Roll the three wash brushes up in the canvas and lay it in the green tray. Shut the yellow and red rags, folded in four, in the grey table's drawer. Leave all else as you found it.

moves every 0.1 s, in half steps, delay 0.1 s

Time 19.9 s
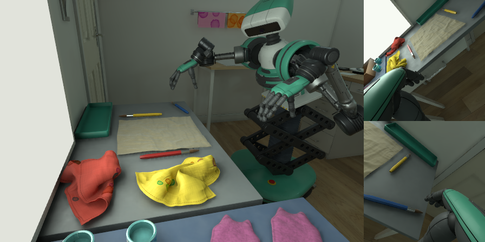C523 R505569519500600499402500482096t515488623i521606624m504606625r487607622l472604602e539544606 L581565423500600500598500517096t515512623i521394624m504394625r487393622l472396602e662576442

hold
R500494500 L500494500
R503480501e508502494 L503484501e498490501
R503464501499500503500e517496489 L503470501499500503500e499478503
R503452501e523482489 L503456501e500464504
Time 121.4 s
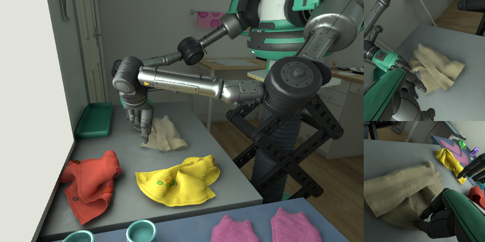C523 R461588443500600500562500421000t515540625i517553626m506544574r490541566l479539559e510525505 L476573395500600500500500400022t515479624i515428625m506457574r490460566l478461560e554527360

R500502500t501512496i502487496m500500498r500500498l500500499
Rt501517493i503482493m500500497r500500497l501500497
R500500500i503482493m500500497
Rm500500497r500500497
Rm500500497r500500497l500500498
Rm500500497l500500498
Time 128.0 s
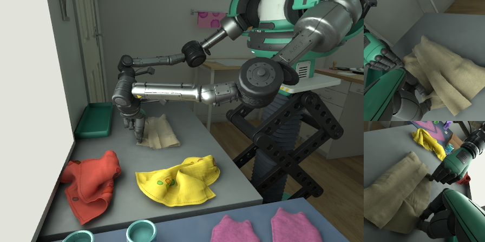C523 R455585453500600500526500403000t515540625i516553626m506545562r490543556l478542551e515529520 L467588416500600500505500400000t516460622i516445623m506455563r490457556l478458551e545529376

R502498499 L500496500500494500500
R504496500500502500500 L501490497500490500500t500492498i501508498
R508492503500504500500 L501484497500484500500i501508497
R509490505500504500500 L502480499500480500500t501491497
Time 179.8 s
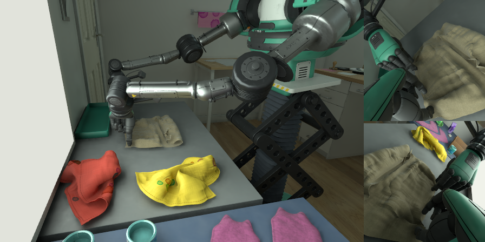C523 R449588444500600500534500406009t516531623i516565624m507544573r490540565l479539559e509522502 L458587414500600500526500403008t515469624i515436625m506456573r490460565l479461558e542527378

R503502496m500500497r500500497 L500504504m500500497r500500497
R503500496t500506498i500494498m500500497r500500497l501501497 Lt501494498i501506498m500500497r500500497l501500498
R502500495m500500497 L498498505m500500497l501500498
R501502497t500503500i500497500m500500497r500500497 L500500504m500500497r500500497l500500498
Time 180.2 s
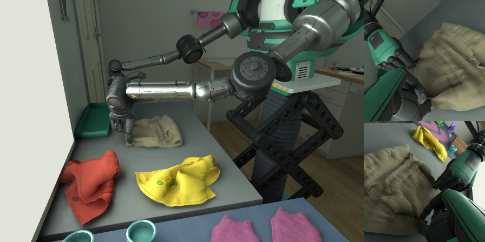C523 R449589444500600500534500406000t516539621i517555622m507544569r490540561l479540555e509522502 L458588415500600500526500403000t516461621i517446622m506456569r490460561l479461555e542527379

R499502498t500504500m500500497r500500497l500500498 L501502502t500497500i500503500m500500497r500500497l500500498
R500504500i500496500m500500497l500500498 L500504500t500500501i500501501m500500497l500500498
Rt500502500i500498500m500500497r500501497l500500498 L500504500t500502501i500499501m500500497r500499498l500499498
Rt500500501i500500501m500500497l500501498 Lm500499498
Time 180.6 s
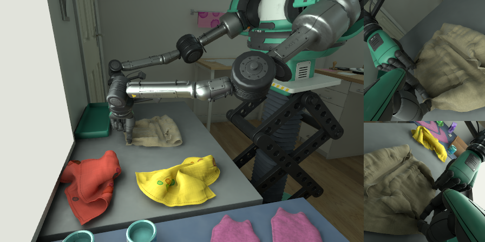C523 R449588443500600500534500406000t516540622i517555623m507544565r490540558l479540553e509522502 L458588415500600500526500403000t516462622i517447623m507456565r491460558l479460553e541526379

Rt500499501i500501501m500501498l500501499 Lt500502501i500498501m500499500r499498500l500499500
Rt500498501i500502501m500500501r499501501l500501501 Li499497501m500500502r499499502l500500502
Rt499498501m499500503r499501502l500500502 Lt499503502i499496502m500501504r500500503
Rt499497501i499503501m499499504r500500503l500499503 Lm500501504r500501503l500501503
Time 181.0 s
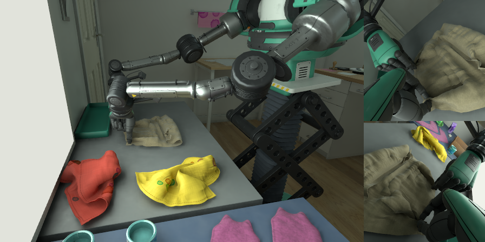C523 R449588443500600500534500406000t516539623i517555624m507544565r490542558l478541553e509522502 L458588415500600500526500403000t516462623i517446624m507456567r490459560l478460554e541526379

Rt500501500i500499500m500500504r500500503 Lt500499500i500501500m500500503r500501503
Rt500506498i501494498m500500501r500500501 Lt500494498i501506498m500500501r500500501l501500500
Rt500509497i501491497m500501498r500501498l501501499 Lt501490496i502510496m500500497r500499498l501499498
Rm500500497l501501498 Lt501490497
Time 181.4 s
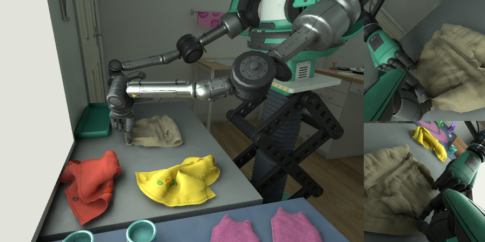C523 R449588443500600500534500406000t516540623i517554624m506544567r490542560l478540555e509522502 L458588415500600500526500403000t516461623i517446624m507456569r490459561l479460555e541526379

Rm500500497r500501497 Lr500500497l500499498
Rt501509497m500500497l500501498 Li501509497m500500497r500499497l500500498
Ri502491497r500501498 Ll500499498
Rm500501498 Lr500499498l500499498
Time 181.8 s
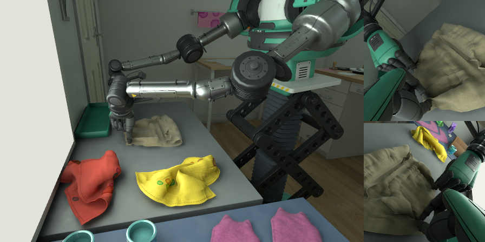C523 R449588443500600500534500406000t516540623i517554624m506544564r490543557l478542552e509522502 L458588415500600500526500403000t516461623i517446624m507456565r490458558l478459552e541526379

Rl500500499 Li502510496m500499498
R502504504t500510497 L501504497r499499499
R502500504502502499500 L502500499
R504490505500506500500i501491496 L504492500500498500500t501490496
R509478505500510500500t500510496i501490496 L505482502
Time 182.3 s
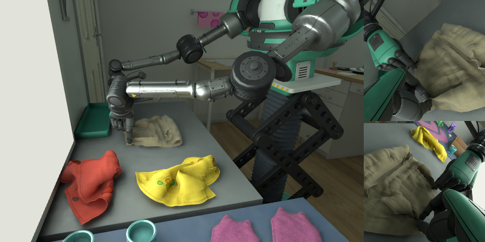C523 R449588443500600500533500405000t516540623i517554624m506545563r490543556l478542551e509523504 L458587415500600500526500404000t516461623i517447624m507455563r489457556l478458551e542527378

R512470505500510500500 L508472503500498500500
R514468506 L512468503
R514468506500502500500 L515470504
R514468506 L515470504
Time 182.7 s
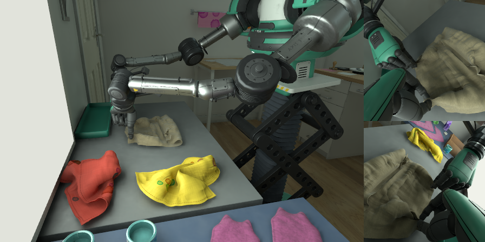C523 R452582445500600500528500404000t516540623i517554624m506545563r490543556l478542551e511526511 L460582416500600500527500404000t516462623i517447624m507455563r489457556l478458551e545528375

R516468506501500502500 L514468506501500502500
R518468505499500503500 L516468506499500503500
R519468506499502503500 L518470505499502503500
R519470506499502503500 L518470505499502503500
